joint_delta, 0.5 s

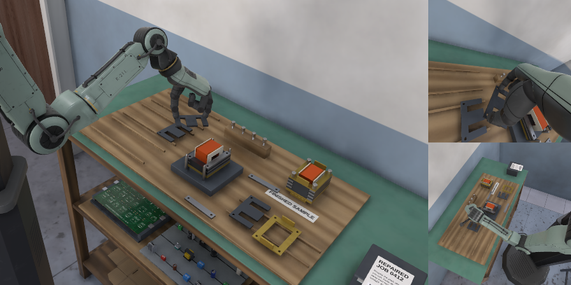R joints 52 12 106 -21 -89 33, 370 -469 102, 0 2 -100, 0 -100 -2, 47, tips 20 11 149, 21 100 150, 8 54 76, -13 52 67. Torso joints 717. Base. Camera -632 -324 744, 79 -18 -59, -16 -98 9

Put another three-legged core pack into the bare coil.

R694427614836508079485t502530496i502470495m500499501r500500500 B500500500
